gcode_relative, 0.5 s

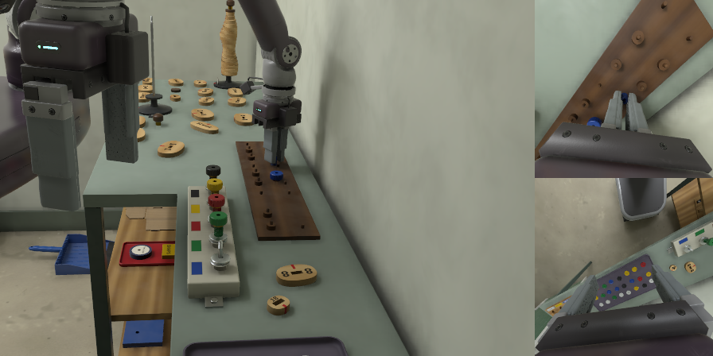R 353 -215 264, 0 0 -100, 0 100 0, 94. L 385 482 30, 0 -1 -100, 65 76 -1, 12. Base. Camera 572 -602 442, -17 91 -39, 98 20 5

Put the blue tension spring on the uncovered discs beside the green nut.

T1 G91 G1 X-0.1 Y0.3 Z0.1
T2 G91 G1 X1.4 Y-55.5 Z44.0 A0.0 B0.3 C7.4 S9.7
